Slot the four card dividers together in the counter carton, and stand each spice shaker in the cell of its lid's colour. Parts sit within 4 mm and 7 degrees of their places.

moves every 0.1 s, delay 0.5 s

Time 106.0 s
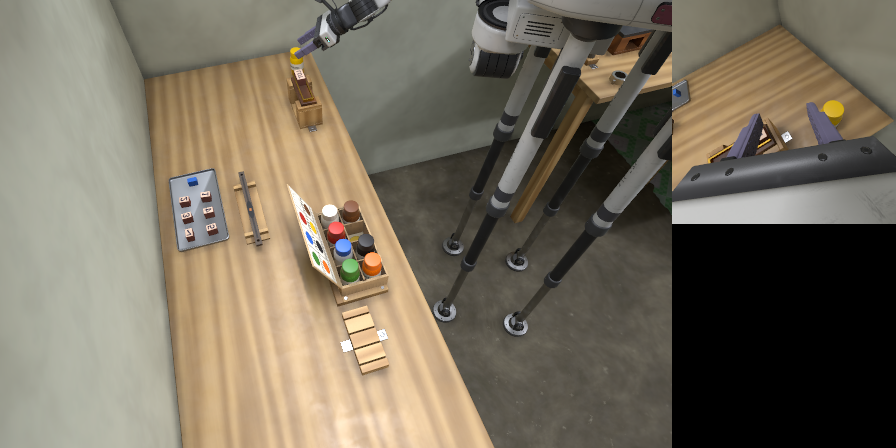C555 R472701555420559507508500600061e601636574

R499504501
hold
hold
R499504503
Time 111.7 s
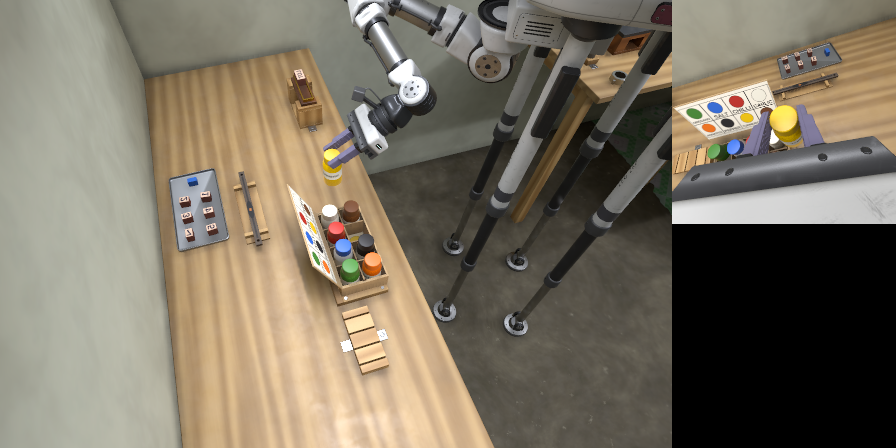C555 R496684421420557481476500597035e516636520

R507528490
R503521496
R501511499
R500504500
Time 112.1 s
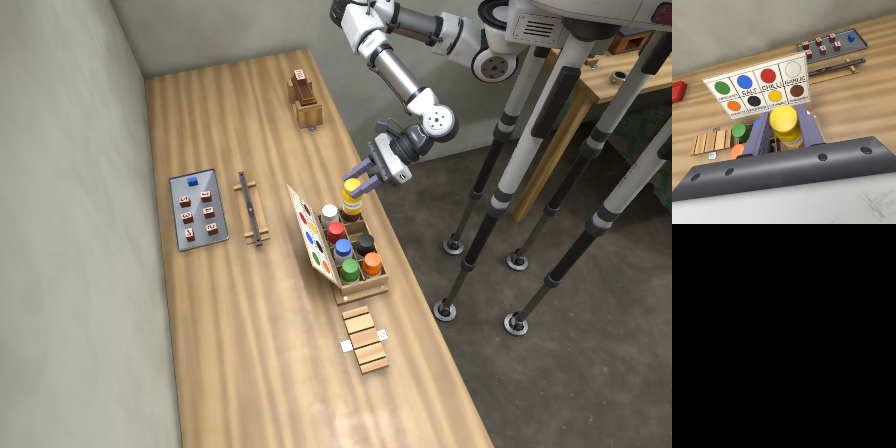C555 R507690404421557477472499596035e510637497

hold
hold
R500507501501500499500
R500515501502500499500
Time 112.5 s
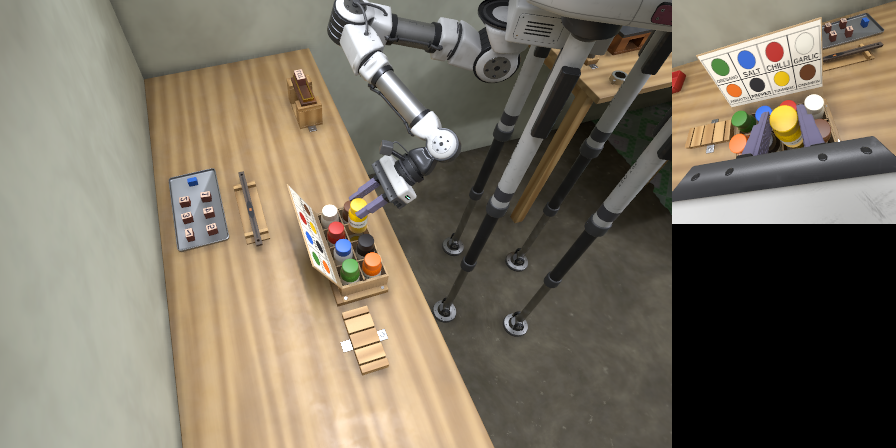C555 R509700400421557476471500596035e508641488

R500521501
R500523500
R500525500
R500524500
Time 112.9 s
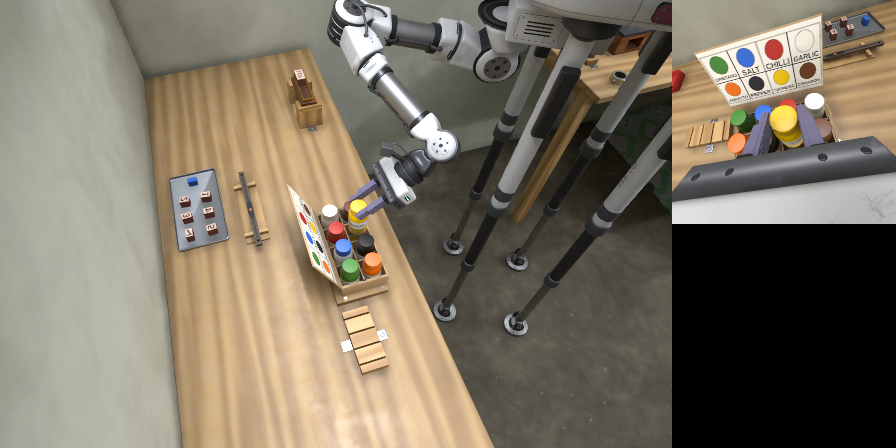C555 R509701400422557476471500596035e508641488

R500520500e500508492
R501514500500500500510e500505494
R500507500500500500507
R500503500
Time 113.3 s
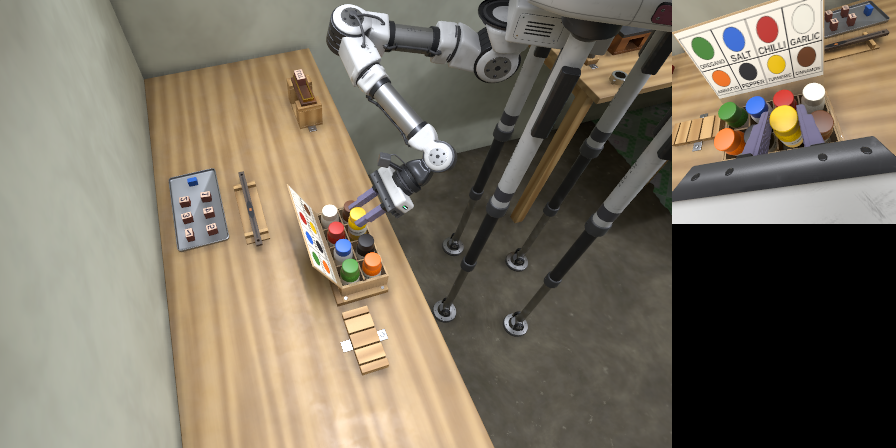C555 R509709401422558477471498596035e507646486

hold
hold
hold
hold
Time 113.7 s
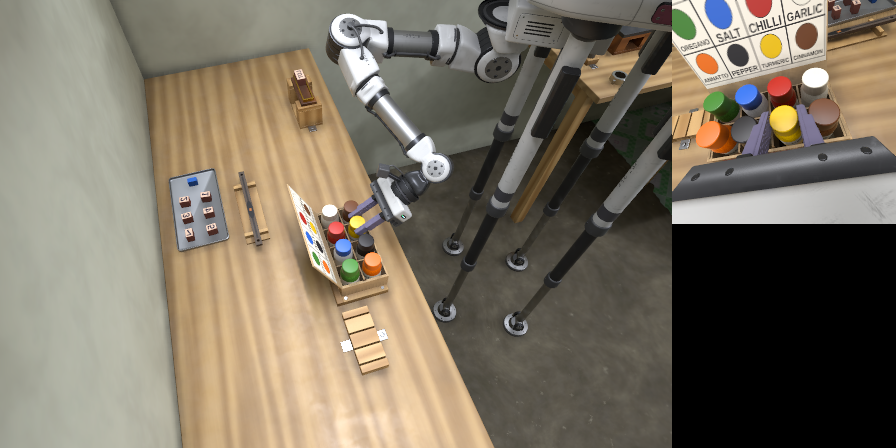C555 R509717401422558477471498596035e507650484

hold
R502492501
R504483502
R505476502
R506473502500500500540
